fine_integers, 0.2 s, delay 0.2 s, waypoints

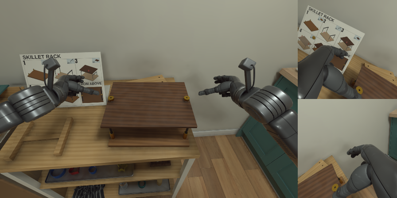R 506 -233 782, 58 58 -57, 70 -71 0, 96, tips 17 -12 123, 24 106 124, 7 106 125, -10 41 66, -22 39 62. L 510 236 782, 58 -58 -57, -70 -71 0, 96, tips 15 12 123, 24 -106 124, 6 -106 125, -10 -40 66, -21 -39 59. Base. Head 0 44. Camera 75 0 1128, 72 0 -69, 0 -100 0
50589,-23346,78218,-23222,-9541,-12074,9600,1658,-1207,12315,2399,10587,12402,656,10645,12519,-1005,4055,6629,-2166,3899,6159,51027,23633,78179,23223,-9577,12156,9600,1470,1220,12294,2366,-10593,12424,643,-10626,12548,-997,-4032,6590,-2140,-3865,5948,0,0,0,21,7609

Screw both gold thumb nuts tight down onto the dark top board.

50787,-22745,77818,-21959,-12808,-11005,7190,1535,548,12475,2389,8533,12514,652,9126,12518,-1001,4032,6570,-2126,3982,5991,51228,23234,77779,24028,-9686,11535,7196,1483,-615,12447,2357,-9021,12535,639,-9109,12547,-1000,-4040,6605,-2116,-3860,5944,4,-9,2,169,7600
